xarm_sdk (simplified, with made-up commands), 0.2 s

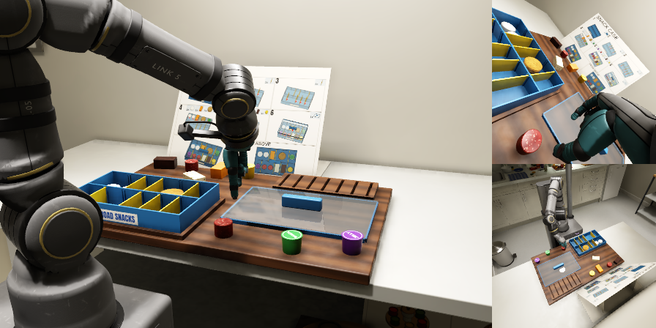R 364 -132 107, 0 0 -100, 97 25 0, 30, tips 13 10 105, 13 68 106, 5 36 62. Base. Camera -365 -441 406, 88 35 -31, 36 -93 -2
arm.set_servo_cartesian([364.5, -132.1, 106.7, -179.9, -0.2, 104.4])
arm.set_gripper_position(316)
arm.move_thumb(12.7, 9.7, 104.6)
arm.move_index(13.2, 68.0, 105.6)
arm.move_middle(5.4, 36.4, 62.0)
base.move(0.0, 0.0, 0.0)

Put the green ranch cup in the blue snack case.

arm.set_servo_cartesian([340.7, -195.8, 105.7, -180.0, -0.2, 97.4])
arm.set_gripper_position(313)
arm.move_thumb(12.6, 9.9, 104.6)
arm.move_index(13.2, 69.0, 105.6)
arm.move_middle(4.6, 36.4, 62.5)
